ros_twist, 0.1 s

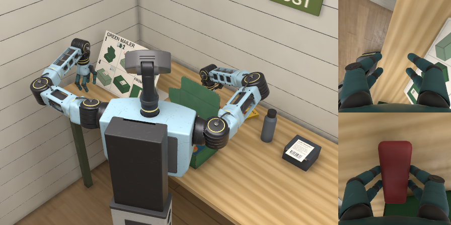R 520 -146 58, 1 0 -100, -67 -74 -1, 51, tips 19 -33 130, 19 35 131, -19 35 131, -19 -33 131. L 479 450 141, 0 0 -100, 99 -16 0, 52, tips 18 34 131, 19 -34 131, -19 -34 131, -19 34 131. Base. Camera -954 -308 1290, 74 18 -65, 23 -97 0

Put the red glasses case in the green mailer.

right_twist: {linear: {x: 0.015, y: -0.119, z: 0.207}, angular: {x: 0.00, y: 0.00, z: 0.00}}
right_gripper: {position: 0.037}
right_thumb: {thumb_x: 0.000, thumb_y: 0.000, thumb_z: 0.000}
right_index: {index_x: 0.000, index_y: 0.000, index_z: 0.000}
right_middle: {middle_x: 0.000, middle_y: 0.000, middle_z: 0.000}
right_ring: {ring_x: 0.000, ring_y: 0.000, ring_z: 0.000}
left_twist: {linear: {x: 0.000, y: 0.000, z: 0.000}, angular: {x: 0.00, y: 0.00, z: 0.00}}
left_gripper: {position: 0.052}
left_thumb: {thumb_x: 0.000, thumb_y: 0.000, thumb_z: 0.000}
left_index: {index_x: 0.000, index_y: 0.000, index_z: 0.000}
left_middle: {middle_x: 0.000, middle_y: 0.000, middle_z: 0.000}
left_ring: {ring_x: 0.000, ring_y: 0.000, ring_z: 0.000}
cmd_vel: {linear: {x: 0.000, y: 0.000}, angular: {z: 0.00}}
